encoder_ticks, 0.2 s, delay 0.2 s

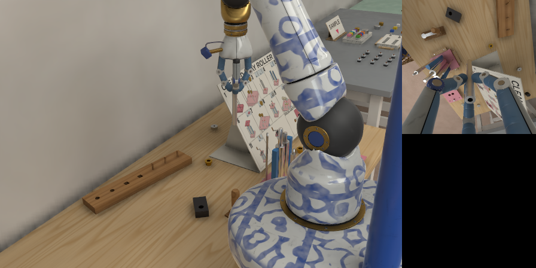R joints 14 28 -44 101 24 60 -2, 367 -332 303, 2 1 -100, 42 -91 0, 8, tips 0 -11 146, 12 7 146, -9 5 146. Torso joints 585. Base. Camera -45 716 785, 39 -78 -48, -90 -42 -5
2206,2370,1546,3201,2317,2727,2029,8,0,-11,146,12,7,146,-9,5,146,585,0,0,2048

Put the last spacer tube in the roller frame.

2197,2243,1473,3322,2229,2716,2039,0,0,0,140,-4,-3,136,5,-3,137,585,0,0,2048
